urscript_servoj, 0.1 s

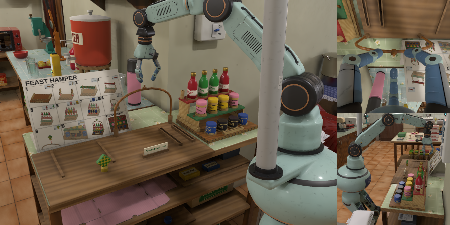R joints -18 39 61 -3 73 -39, 584 192 264, 0 0 -100, 52 85 0, 52, tips 0 -34 146, 29 17 146, -29 17 146. Torso joints 282. Base. Camera -483 810 634, 75 -53 -40, -56 -82 3
servoj([-0.3199, 0.6774, 1.0664, -0.0438, 1.2723, -0.6884])
rq_move(162)
set_thumb([0.000, -0.034, 0.146])
set_index([0.029, 0.017, 0.146])
set_middle([-0.029, 0.017, 0.146])
set_torso([0.282])
set_base([0.000, 0.000, 0.0000])

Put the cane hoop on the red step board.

servoj([-0.3201, 0.6784, 1.0749, -0.0440, 1.2629, -0.6877])
rq_move(165)
set_thumb([0.000, -0.032, 0.146])
set_index([0.027, 0.016, 0.146])
set_middle([-0.027, 0.016, 0.146])
